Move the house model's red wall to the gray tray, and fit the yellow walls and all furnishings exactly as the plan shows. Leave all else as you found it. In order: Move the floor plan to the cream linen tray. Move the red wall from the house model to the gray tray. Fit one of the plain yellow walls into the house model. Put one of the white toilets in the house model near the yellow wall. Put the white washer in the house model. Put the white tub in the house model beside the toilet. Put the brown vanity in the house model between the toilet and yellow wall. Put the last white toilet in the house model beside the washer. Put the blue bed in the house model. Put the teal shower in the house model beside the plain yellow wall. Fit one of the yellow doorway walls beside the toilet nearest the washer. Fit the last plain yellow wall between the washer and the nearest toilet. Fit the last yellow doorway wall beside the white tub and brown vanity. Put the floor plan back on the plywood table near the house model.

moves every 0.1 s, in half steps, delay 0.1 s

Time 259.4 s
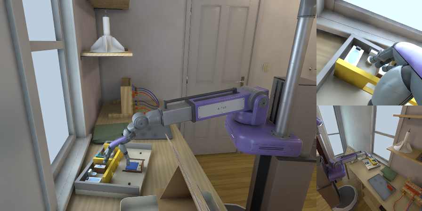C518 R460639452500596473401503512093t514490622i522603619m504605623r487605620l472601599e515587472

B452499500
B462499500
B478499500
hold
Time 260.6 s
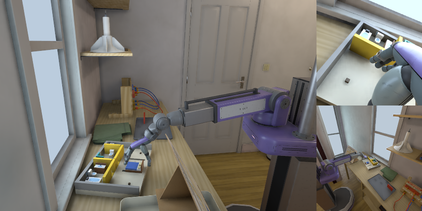C518 R479639450500596473401504512093t514490622i522603619m504605623r487605620l472601599e530586470

R491440435504492489500t500510500i500492502m500491500r500491499l500494503
R498432423504490487500t500511500i500490502m500489500r500490499l500494503
R509428419506490485500t500511500i499490502m500489500r500490500
R519430418505488483500t500512500i500493501m500488500r500490500l501495502
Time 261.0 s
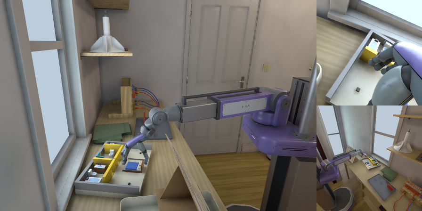C518 R478627436509597477401511507077t515502622i521593622m504594623r487594619l472595602e524573456

R527432419507488483500t500510500i500492501m500489500r500489500l501493503
R532434422507488483500t500507500i500491501m500488500r500489500
R536434421507488483500t500505500i500491500m500490500r500489500l500494502
R535434419507486483500t500504500i500494500m500495500r500495500l500493502
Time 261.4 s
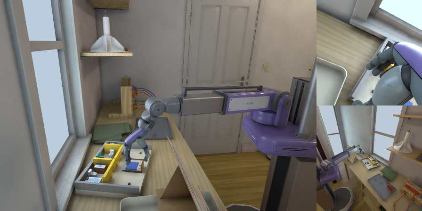C518 R484613419523596484403523500054t515513622i521583623m504580623r487581620l472588605e522559441

R537434419509486482500t500505500m500497500r500496500l500491502
R540436421509488482500t500505500i500496500l500492502
R544438422509488482500t500498500m500497500
R546436422509488482500t500496500i500499500m500499500l500503500
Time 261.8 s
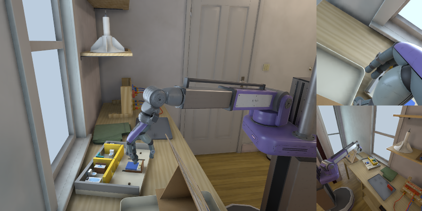C518 R493599401537593494407536492042t515519622i521577623m504575623r487576620l472578607e522546423

R548440423510488484500t500499500i500498500l500501500
R553442427508488487500t500499500i499500500l500499500
R562450433508490487500t500506499i500497500m500499500
R568458444506492487500t500501500i500499500m500501500l500499500
